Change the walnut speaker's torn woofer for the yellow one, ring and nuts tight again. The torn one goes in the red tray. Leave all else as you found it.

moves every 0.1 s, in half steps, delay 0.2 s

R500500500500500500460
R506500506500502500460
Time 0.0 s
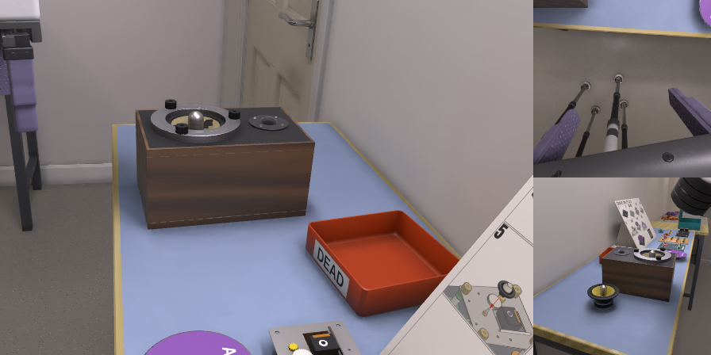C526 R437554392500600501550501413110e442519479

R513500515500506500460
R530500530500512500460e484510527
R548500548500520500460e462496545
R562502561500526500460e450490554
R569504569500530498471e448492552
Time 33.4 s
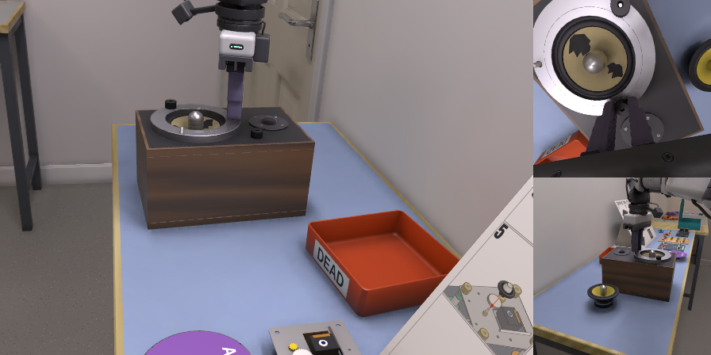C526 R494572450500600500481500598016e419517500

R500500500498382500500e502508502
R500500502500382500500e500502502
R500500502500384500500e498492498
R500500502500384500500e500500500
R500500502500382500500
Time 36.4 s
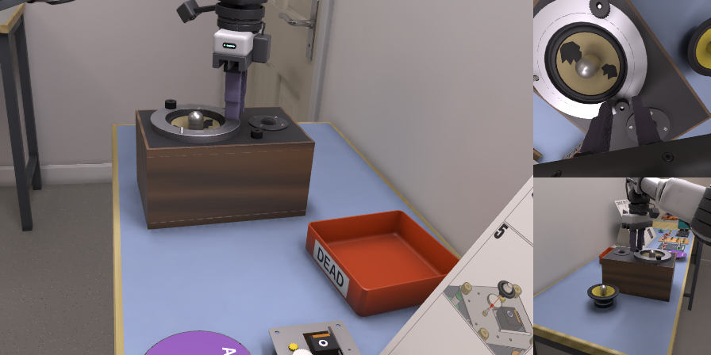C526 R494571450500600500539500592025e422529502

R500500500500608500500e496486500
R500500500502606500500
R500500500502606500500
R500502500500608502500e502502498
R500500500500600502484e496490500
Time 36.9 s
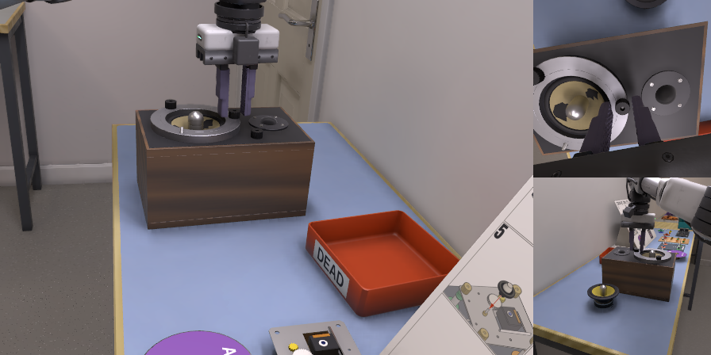C526 R494571450500600500599500517025e422530503

R500498500500562500500
R500500500500522500500
R500502500500504500500
R500500500
hold
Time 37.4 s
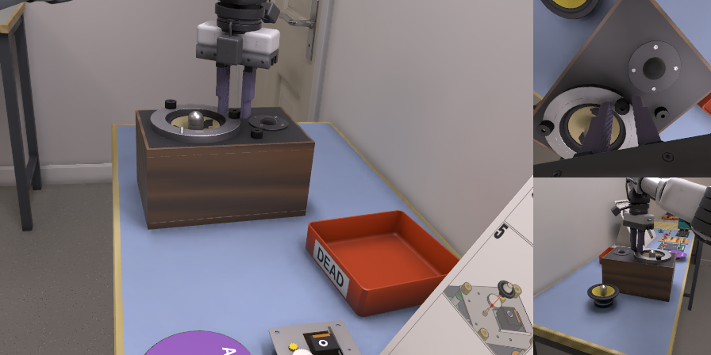C526 R494572450500600500595500469017e422529502

R500498500500492500500
R500498500500454500500
R500498500500414500500
R500498500500396500500
R500498500500392500500
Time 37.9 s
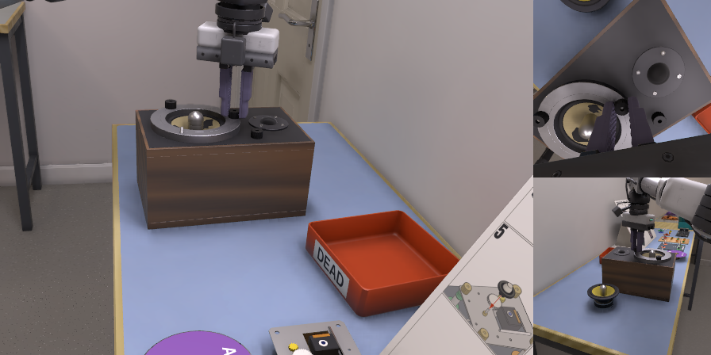C526 R494572450500600500600500502016e422527502

R500498500500390500500
R500498500500390500500
R500498502500392498500
R500498502500392498500
R500498500498390500500e496490498
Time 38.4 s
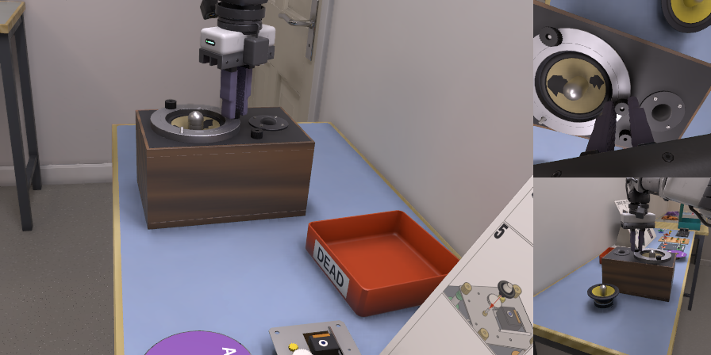C526 R494571450500600500551500586016e420520501

R500498500498390500500e498496500
R500498500500392500500e500504502
R500498500500392498500e500504502
R500498500500392498500
R500498500500390500500e500500500
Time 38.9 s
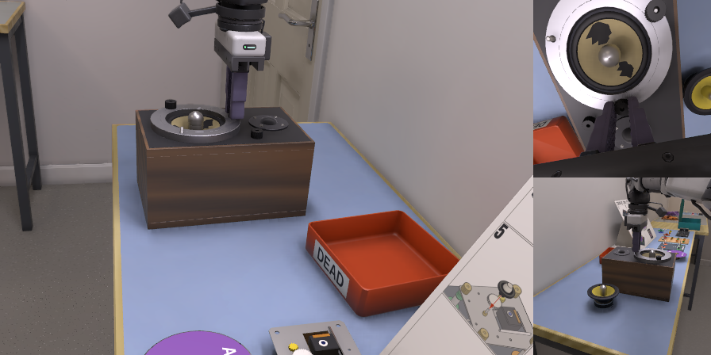C526 R494571450500600500453500588016e420519501

R500498500500390500500e500504502
R500498500498392500500e498496500
R500498500498392498500e500504502
R500498500500390498500
R500498500500390500500
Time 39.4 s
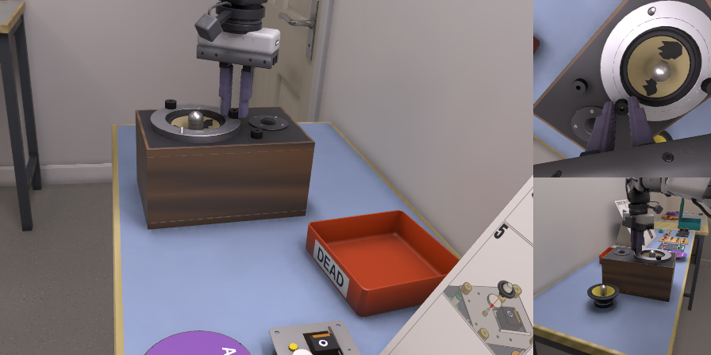C526 R494571450500600500400500505016e420518501

R500498502500400500500
R500498502500438500500e494486498
R500498502500476500500
hold
hold
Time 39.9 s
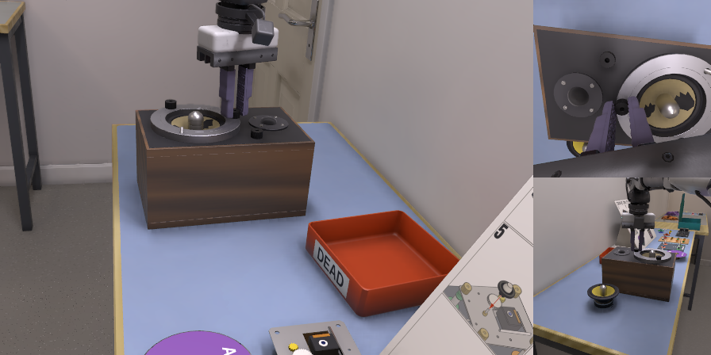C526 R494571450500600500420500440016e419514499

R500498500500502500510
R500498502500502500509
hold
hold
R500500500500508500500
R500500498500546500500
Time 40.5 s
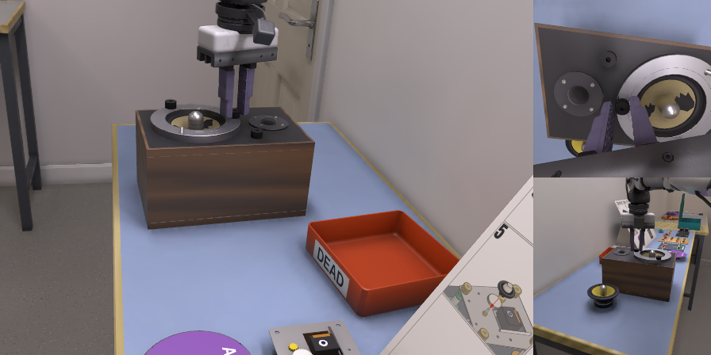C526 R494571450500600500420500440026e418514499

R498500498500586500500
R500500500500604500500
R500500500500608500500
R500500498500610500500e510534507
R500502500502610500500
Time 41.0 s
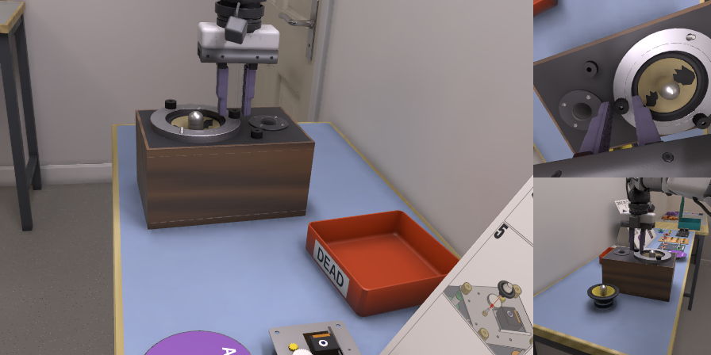C526 R494571450500600499400500500025e420519501

R500502500502608500500
R500500498500608500500
R500500500500608500500
R500500500500608500500e508526503
R500500500500610500500
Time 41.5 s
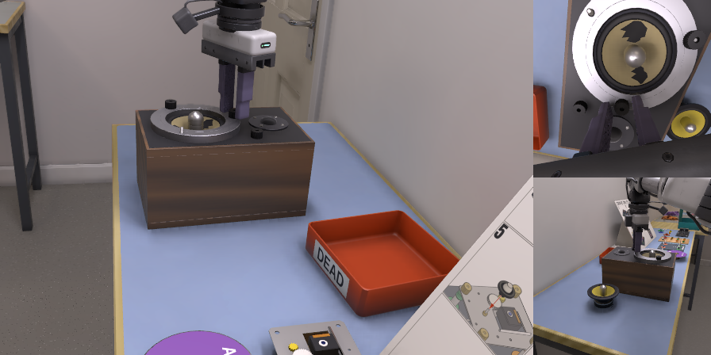C526 R494571450500600500448500585025e422527502

R500500498500610500500e502506500
R500500500502608500500e498494500
R500500500502608500500
R500500500500610500500
R500500500500610500500e498494500
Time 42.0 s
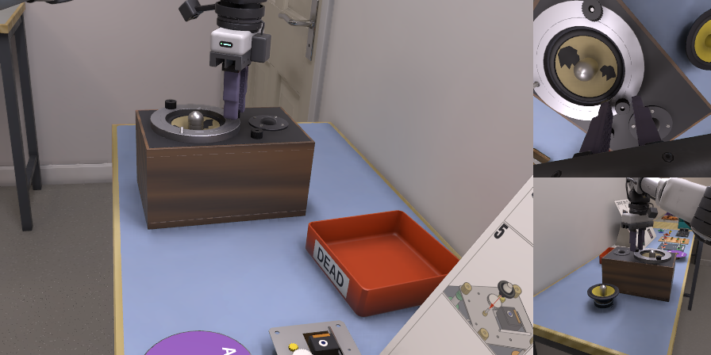C526 R494571450500600500546500589025e422529502

R500500500500608500500
R500498500502608500500
R500500500502608500500e502506500
R500502500500602500484e496484498
R500500502500564502500
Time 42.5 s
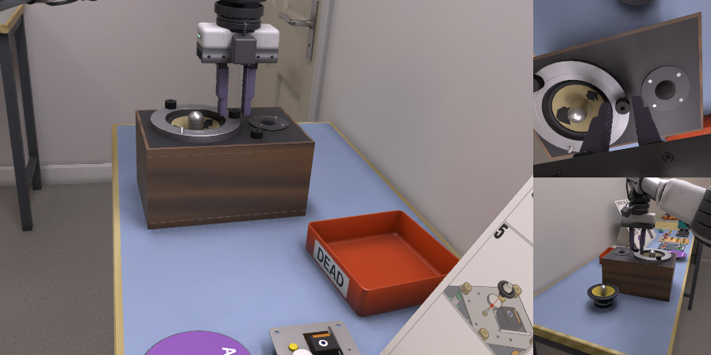C526 R494571450500600500600500507025e423530503

hold
R500500498500504500500
hold
hold
R500500500500492500500
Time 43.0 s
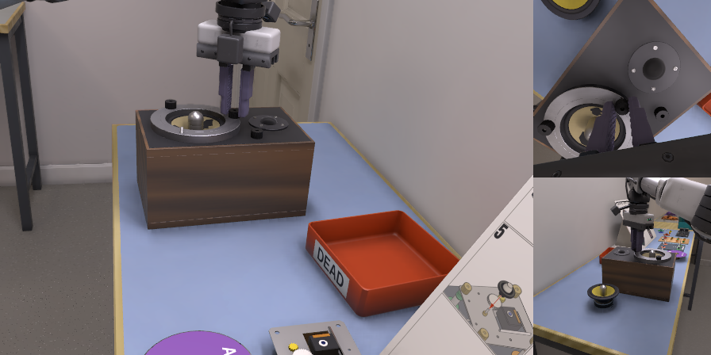C526 R494571450500600500595500468017e422528502

R500500500500454500500
R500500500500412500500
R500500500498394500500
R500500500498392498500
R500500500500392498500
